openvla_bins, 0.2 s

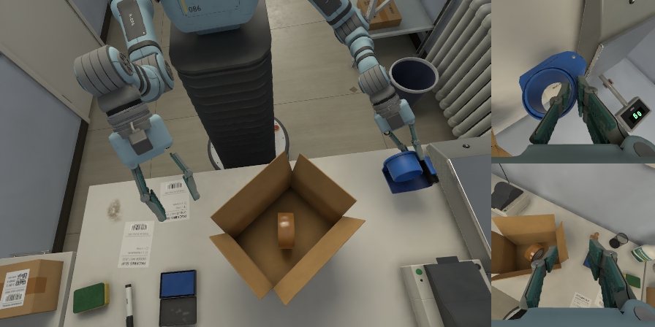R -125 64 467, 36 86 35, -86 45 -23, 54. L 462 -28 715, 55 82 15, 74 -39 -54, 13. Camera 844, -12 -41 -90

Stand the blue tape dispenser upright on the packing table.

128 128 128 128 128 128 115 137 129 154 136 144 129 1
